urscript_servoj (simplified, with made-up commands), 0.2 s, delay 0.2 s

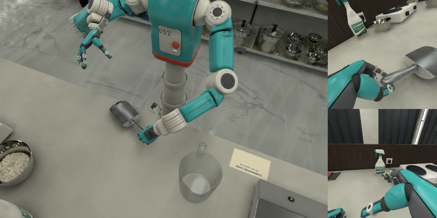R joints 55 49 -25 138 45 -90 106, 359 -112 300, 44 65 -62, 85 -53 5, 63, tips 10 -8 81, 14 69 82, 3 70 83, -8 70 80, -19 69 68. L joints 53 28 -58 68 86 -55 7, 398 35 55, -36 -46 -81, -87 47 13, 9, tips 10 -16 82, 11 -42 83, 4 -29 46, -7 -26 41, -14 -26 37. Torso joints 463. Camera 760 276 775, -54 -24 -80, -41 91 0
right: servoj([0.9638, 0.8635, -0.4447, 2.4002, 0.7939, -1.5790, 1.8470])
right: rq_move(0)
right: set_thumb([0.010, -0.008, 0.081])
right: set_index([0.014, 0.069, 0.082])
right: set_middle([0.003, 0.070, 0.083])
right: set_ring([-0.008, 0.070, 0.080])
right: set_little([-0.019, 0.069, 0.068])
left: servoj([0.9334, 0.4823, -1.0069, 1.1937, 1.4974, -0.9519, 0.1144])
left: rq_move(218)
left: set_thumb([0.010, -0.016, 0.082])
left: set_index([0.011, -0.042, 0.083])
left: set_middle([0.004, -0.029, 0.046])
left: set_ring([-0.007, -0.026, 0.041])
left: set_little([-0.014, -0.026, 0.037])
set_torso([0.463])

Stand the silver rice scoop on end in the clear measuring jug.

right: servoj([0.9587, 0.8644, -0.4458, 2.3999, 0.7902, -1.5750, 1.8466])
left: servoj([1.0119, 0.6140, -1.0005, 1.5266, 1.4620, -0.9402, 0.3514])
left: rq_move(255)
left: set_thumb([0.013, -0.040, 0.073])
left: set_index([0.014, -0.020, 0.072])
left: set_middle([0.004, -0.029, 0.044])
left: set_ring([-0.007, -0.026, 0.040])
left: set_little([-0.014, -0.026, 0.035])
set_torso([0.464])
